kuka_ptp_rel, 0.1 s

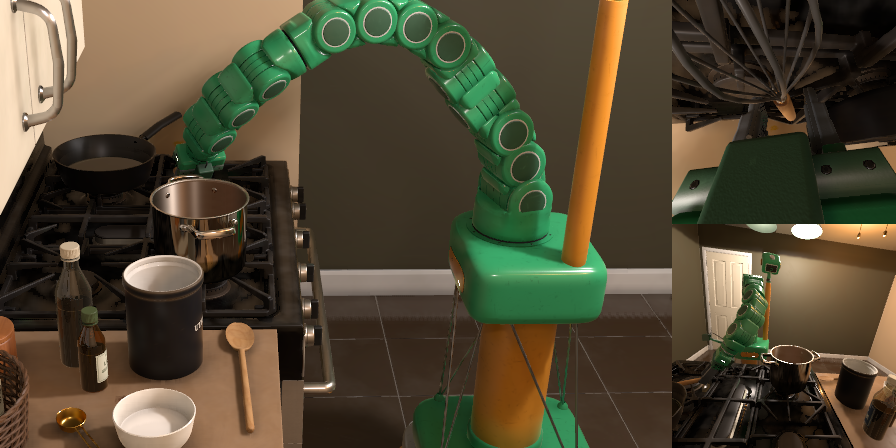R joints -15 13 1 21 -45 21 -73, 746 -15 63, 21 -58 -79, 94 35 -1, 40. Camera 635 2005 926, -9 -90 -43, -100 8 4

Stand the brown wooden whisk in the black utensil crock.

; hold
